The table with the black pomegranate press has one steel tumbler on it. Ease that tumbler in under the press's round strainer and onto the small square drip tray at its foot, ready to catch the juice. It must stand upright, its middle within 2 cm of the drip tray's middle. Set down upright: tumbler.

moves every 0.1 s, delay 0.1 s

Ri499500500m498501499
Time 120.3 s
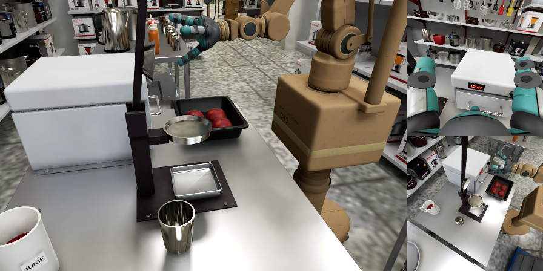C530 R481543478405507470475540588133t500420620i569540620m430540620e599468515

Rt500505501m493504495
Rt500524506i487492505m494503496
Rt500525506i487492505m495503496
Rt500524503i487492504m495503495
Rt500517499i486492503m494503495
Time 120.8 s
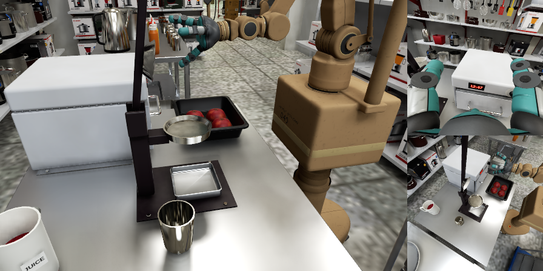C530 R481543478405507470475540588127t500436624i562536623m425543616e599468515

Rt500512498i488493502m493504494
Rt500511497i490494501m493504494
Rt500510496i493496500m495503495
Ri495497499
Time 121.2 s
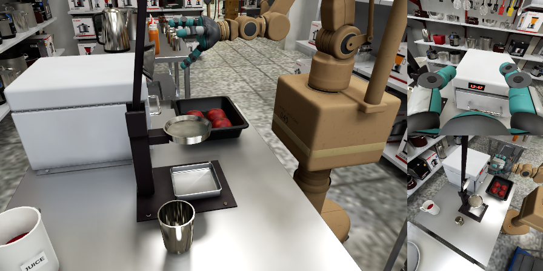C530 R481543478405507470475540588109t500454623i549528626m419547611e599468515

Ri496498499
Ri496498499
Ri496498498
Ri498499500
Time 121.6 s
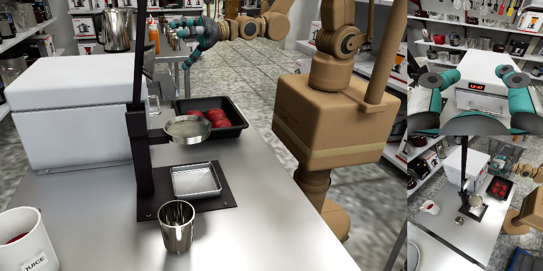C530 R481543478405507470475540588102t500461620i543525625m416548608e599468515

R504502495502499500500i498499499
R510505487505497499500i498499499
R518509477508494498500i498499499
R525513469511491498500i498499499
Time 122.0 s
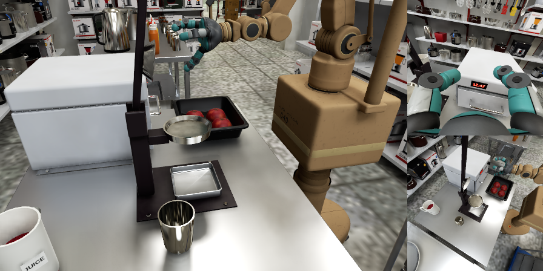C530 R484545474406509467472536589100t500461620i540523623m416548608e600468515

R529515462513490498500i498499499
R531516458515489498500i498499499
R533517457515488499500i498499499
R533517457515487499500i498499499
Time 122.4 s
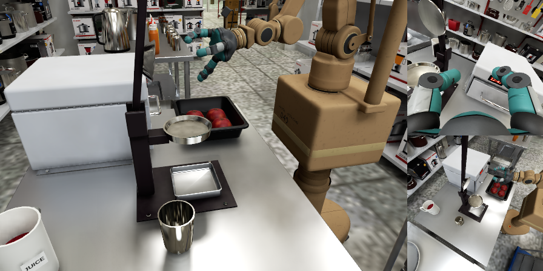C530 R496551458412519457460518590098t500461620i538522622m416548607e602468513

R532517456515487500500i498499499
R532517455515487500500i498499499
R531516454514487501500i498499499
R530516454514487502500i498499499
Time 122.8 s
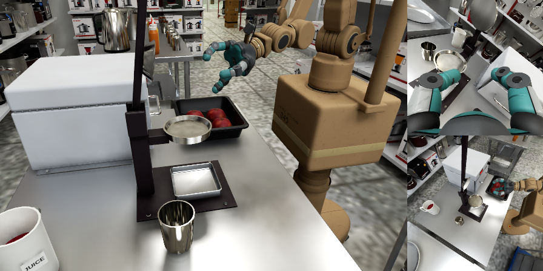C530 R509559440421530447444499583097t500461620i536521621m416548607e603468508

R529517454515487502500i498499499
R527517453515487503500i498499499
R525517452515488504500
R522518451515489505500
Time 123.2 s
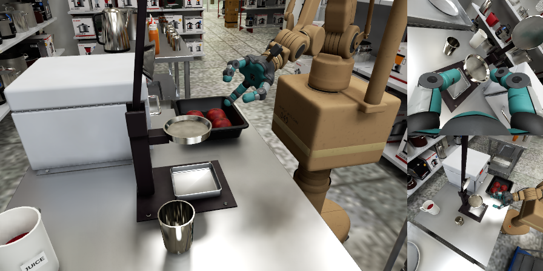C530 R520566420429538441431480570096t500461620i534520620m416548607e602470501

R519519450515489507500
R516520450515490508500
R511521450515491508500
R507522449515493509500
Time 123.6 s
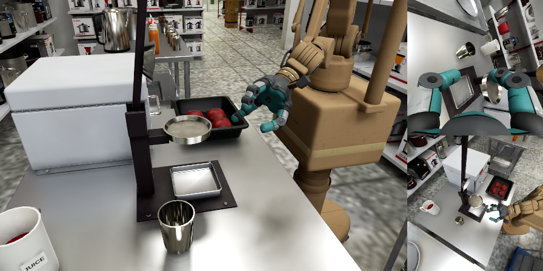C530 R528574399433545440426458552095t500461620i533519620m416548607e600475488

R500525451514494510500
R493527453514495511500
R485530457514497511500
R478532462513499511500
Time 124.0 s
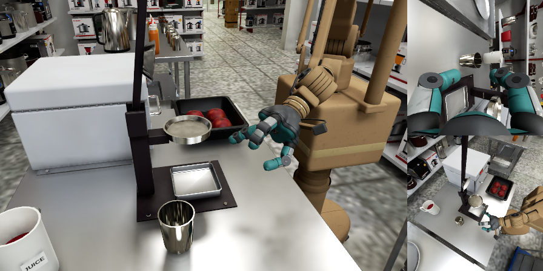C530 R526586378431547445430437535095t500461620i533519620m416548607e596486471

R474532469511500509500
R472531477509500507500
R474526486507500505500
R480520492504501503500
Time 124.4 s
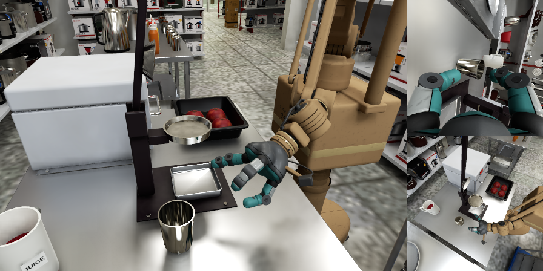C530 R515599366425546452439424524095t500461620i533519620m416548607e590503457

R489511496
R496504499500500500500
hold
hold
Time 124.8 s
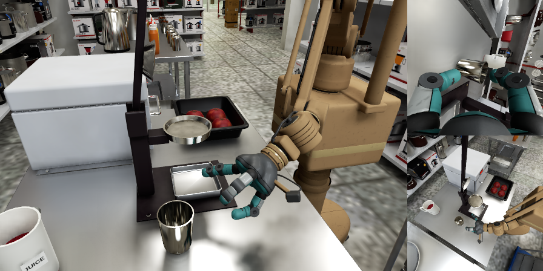C530 R511604364424545454440423522095t500461620i533519620m416548607e586510454

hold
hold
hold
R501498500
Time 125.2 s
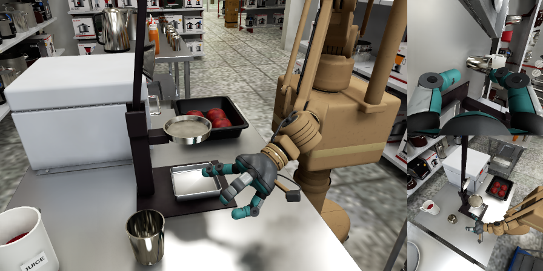C530 R511604364424546454440423522095t500461620i533519620m416548607e586510454

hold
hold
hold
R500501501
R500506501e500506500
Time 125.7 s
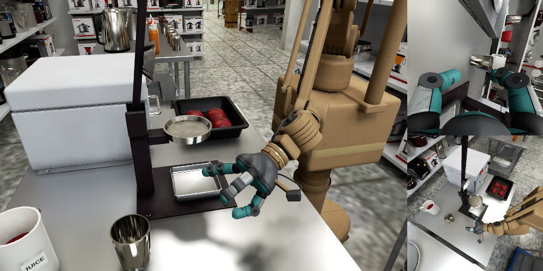C530 R511603364424546454440423522095t500461620i533519620m416548607e586509454

R500513500e500514500
R500520500e500521500
R500523500e500524500
R500521500e500522500
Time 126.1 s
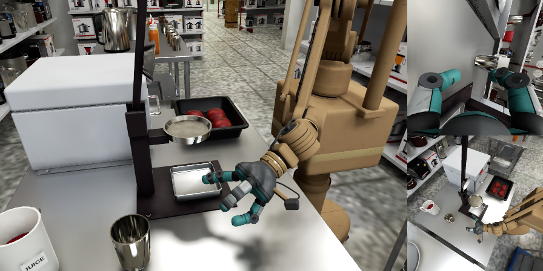C530 R511610364424546454440423522095t500461620i533519620m416548607e586515454

R500516500e500517500
R500508501e500509500
hold
hold
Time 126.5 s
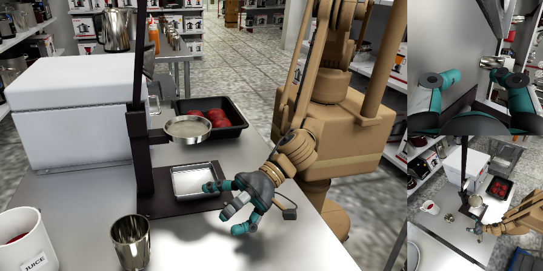C530 R511616364424546454440423522095t500461620i533519620m416548607e586522454

hold
hold
R492499497
R482499494
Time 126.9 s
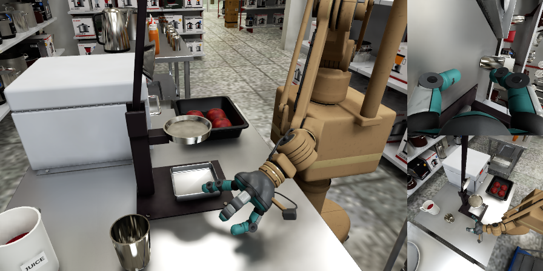C530 R511616364424546454440423522095t500461620i533519620m416548607e586522454

R471499490500499500500
R465498487500498500500
R459498484500497500500
R457499481500496500500
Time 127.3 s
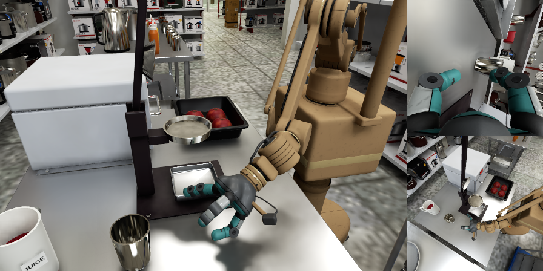C530 R495615359425546452440423521095t500461620i533519620m416548607e580528454

R456500478500495501500
R458500477500495501500
R463501479499496500500
R469501482499497500500
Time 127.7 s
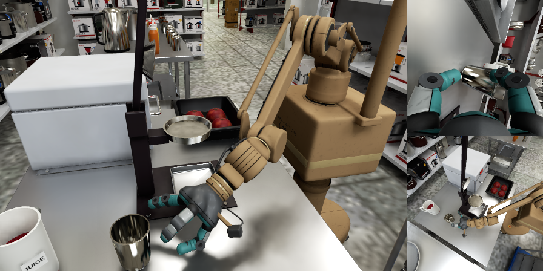C530 R479616350428546448439423517095t500461620i533519620m416548607e573538453

R477501485
R482502489
R485502492
R487502494
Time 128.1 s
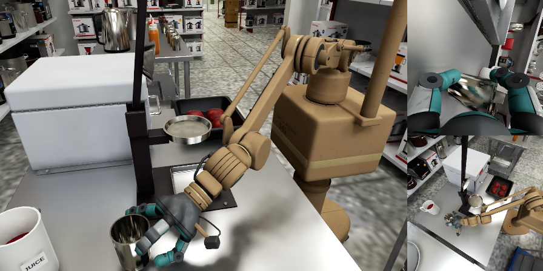C530 R470617345429546447438423516095t500461620i533519620m416548607e569550452

R493501496
R498500499
hold
R500499501
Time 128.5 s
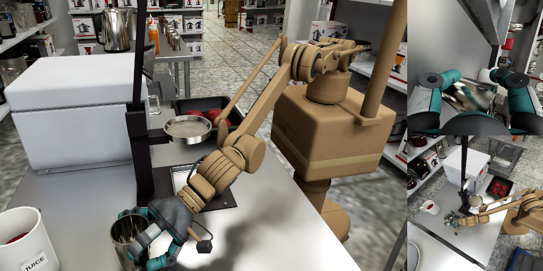C530 R467617343429545446438423516095t500461620i533519620m416548607e568556452

Rt500506500i497498500m502499502
Rt500504502i497498501m504498504
Rt500504502m505497505
Rt500504501i497498500m505497504
Rt500504501i497498500m505497504
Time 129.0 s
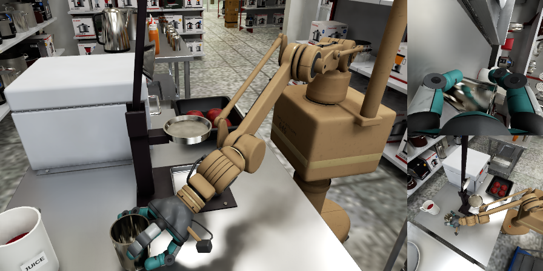C530 R467617343429545446438423516088t500465622i531518621m419547611e568556452

Rt500504501m506497504
Rt500504501i497498501m506497504
Rt500505501m506497504
Ri497498500m506497503
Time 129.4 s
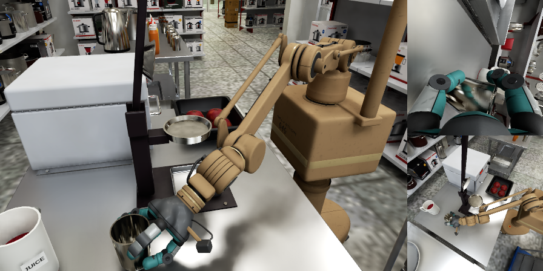C530 R467617343429545446438423516080t500469623i529517621m424544614e568556452

Rt500505500i497498500m506497503
Rt500505500m506497503
Ri497498500m506497503
Rt500504500m506496503
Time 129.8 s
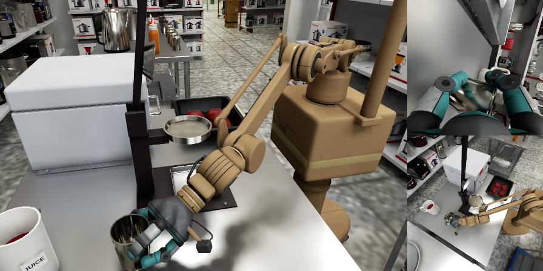C530 R467617343429545446438423516069t500475623i526515621m430540618e568556452

Rt500504499i497498500m506496502
Rt500504499m506496502
Rt500504499i497498500m506496502
Rt500504499m506496502
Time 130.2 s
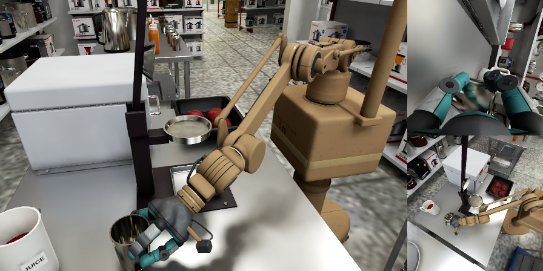C530 R467617343429545446438423516062t500478623i524514622m435538620e568556452

R501498500
R504491502
R508483505i497498500
R518479512500501500500
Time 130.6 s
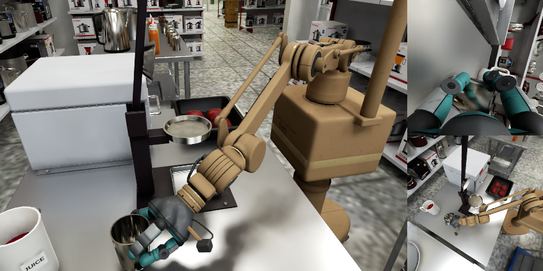C530 R467616343429545446438423516061t500479624i523513622m436537620e568554452

R528479519500502500500
R536483526500503500500
R539487531500504500500
R539491535501504500500
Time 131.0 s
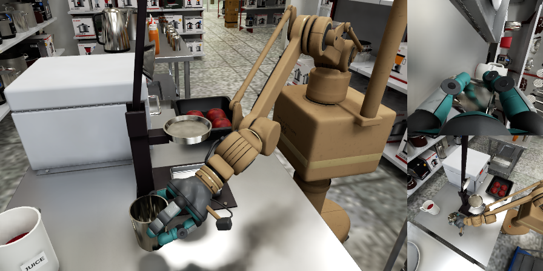C530 R478608351428545448439423518060t500479624i523513623m436537620e573535455

R537493537501504500500
R535495539500504500500
R534497541500504500500
R534498542501503500500
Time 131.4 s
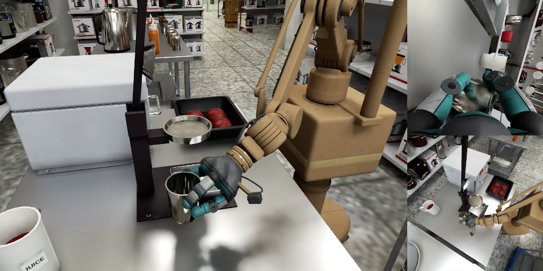C530 R494605366425545452440423521060t500479624i523513623m436537620e581519460

R532498543501503500500
R529499544500504500500
R527500545500504500500
R526500546501504500500
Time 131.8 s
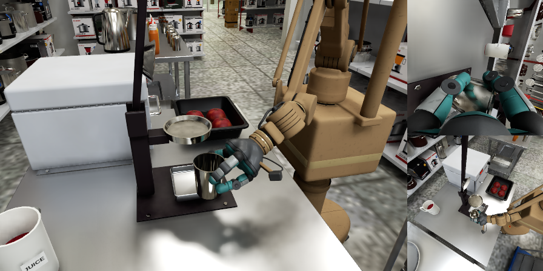C530 R508605384423545456441423524060t500479624i523513623m436537620e587508466

R524500547501504500500
R518501544500504500500
R512502540500504500500
R503503529501504500500
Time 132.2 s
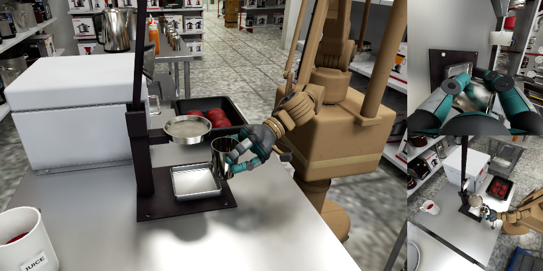C530 R518605403420545460443423527060t500479624i523513623m436537620e590502471

R496504517
R495503508500502500500
hold
hold
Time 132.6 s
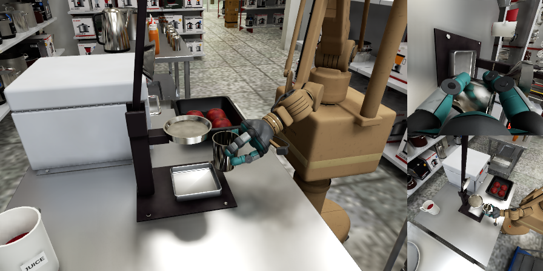C530 R518606412419545463444423529060t500479624i523513623m436537620e589501472

hold
R490500497
R481500493
R474501490
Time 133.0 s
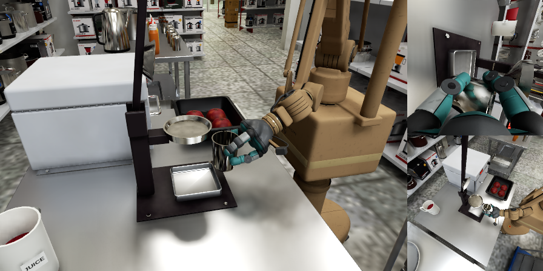C530 R516606412419545463444423530060t500479624i523513623m436537620e588501472

R472501490
R471503490
R471505490500500499500
R474509491
